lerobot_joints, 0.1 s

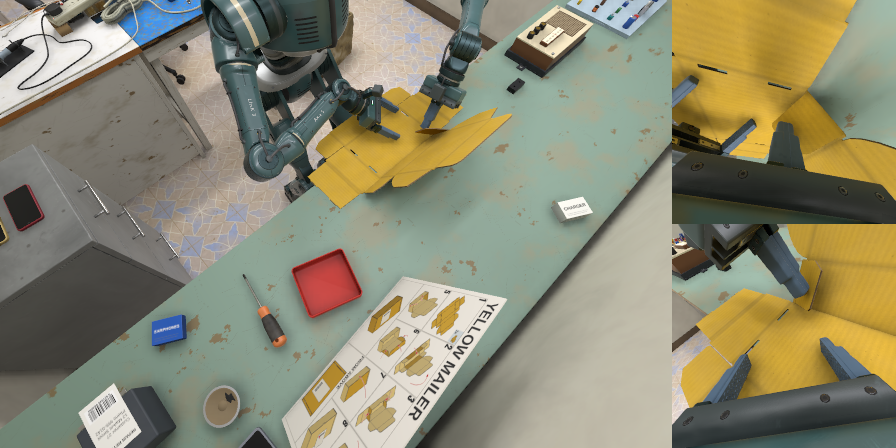R joints 58 28 -98 129 1 -64 71, 361 65 818, 60 60 -54, 71 -71 0, 96. L joints 73 50 -80 111 -90 60 -30, 447 97 855, 11 -53 -84, 99 8 8, 0. Torso joints 314. Base. Camera 744 -514 1576, -30 26 -92, 67 74 -2
{"right_j1.pos": 58.3, "right_j2.pos": 27.6, "right_j3.pos": -98.2, "right_j4.pos": 128.9, "right_j5.pos": 1.1, "right_j6.pos": -63.9, "right_j7.pos": 71.0, "right_grip.pos": 87, "left_j1.pos": 72.6, "left_j2.pos": 50.3, "left_j3.pos": -79.7, "left_j4.pos": 110.6, "left_j5.pos": -89.8, "left_j6.pos": 60.2, "left_j7.pos": -30.3, "left_grip.pos": 0, "t1.pos": 314.3, "forward.pos": 0.0, "left.pos": 0.0, "turn_left.pos": 0.0}

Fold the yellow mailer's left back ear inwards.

{"right_j1.pos": 58.4, "right_j2.pos": 27.5, "right_j3.pos": -98.7, "right_j4.pos": 127.7, "right_j5.pos": 2.7, "right_j6.pos": -63.8, "right_j7.pos": 70.6, "right_grip.pos": 87, "left_j1.pos": 72.7, "left_j2.pos": 45.9, "left_j3.pos": -80.5, "left_j4.pos": 106.2, "left_j5.pos": -91.3, "left_j6.pos": 60.5, "left_j7.pos": -30.1, "left_grip.pos": 0, "t1.pos": 313.6, "forward.pos": 0.0, "left.pos": 0.0, "turn_left.pos": 0.0}
